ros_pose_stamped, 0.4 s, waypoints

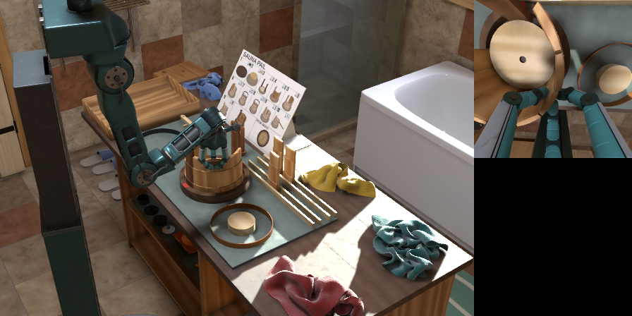R 385 136 997, 1 6 -100, -22 -97 -6, 10, tips 0 -17 152, 10 6 151, -10 6 150. Base. Camera -20 -1516 2184, 23 79 -56, 96 -29 -1
pose: {position: {x: 0.3854, y: 0.1357, z: 0.9973}, orientation: {x: -0.993, y: 0.113, z: -0.003, w: 0.030}}
gripper: {position: 0.0104}
thumb: {thumb_x: 0.0000, thumb_y: -0.0169, thumb_z: 0.1525}
index: {index_x: 0.0102, index_y: 0.0059, index_z: 0.1506}
middle: {middle_x: -0.0103, middle_y: 0.0059, middle_z: 0.1504}
base: {forward: 0.0000, left: 0.0000, turn_left: 0.000}

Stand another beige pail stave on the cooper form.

pose: {position: {x: 0.3856, y: 0.1353, z: 0.9971}, orientation: {x: -0.993, y: 0.113, z: -0.003, w: 0.031}}
gripper: {position: 0.0129}
thumb: {thumb_x: 0.0000, thumb_y: -0.0184, thumb_z: 0.1526}
index: {index_x: 0.0113, index_y: 0.0069, index_z: 0.1507}
middle: {middle_x: -0.0115, middle_y: 0.0070, middle_z: 0.1504}
